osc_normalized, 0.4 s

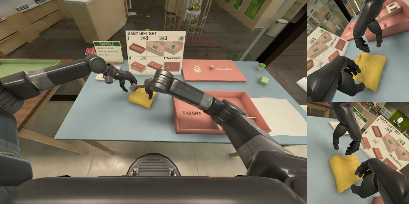R 462 25 109, 1 6 -100, 96 27 2, 29, tips 15 24 125, 21 69 125, 4 69 125, -12 69 122, -27 71 109. L 507 139 107, -4 -4 -100, -50 86 -2, 30, tips 15 -24 125, 21 -69 125, 4 -69 125, -13 -69 122, -27 -71 109. Base. Head 0 52. Camera 91 1 563, 57 0 -82, 0 -100 0

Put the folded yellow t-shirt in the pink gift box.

[-0.136, 0.046, 0.003, -0.008, -0.018, 0.004, 0.39, 0.000, 0.000, 0.000, 0.000, 0.000, 0.000, 0.000, 0.000, 0.000, 0.000, 0.000, 0.000, 0.000, 0.000, 0.000, -0.128, 0.057, -0.001, -0.014, -0.018, 0.001, 0.37, 0.000, 0.000, 0.000, 0.000, 0.000, 0.000, 0.000, 0.000, 0.000, 0.000, 0.000, 0.000, 0.000, 0.000, 0.000, 0.000, 0.000, 0.000, 0.000, 0.000]
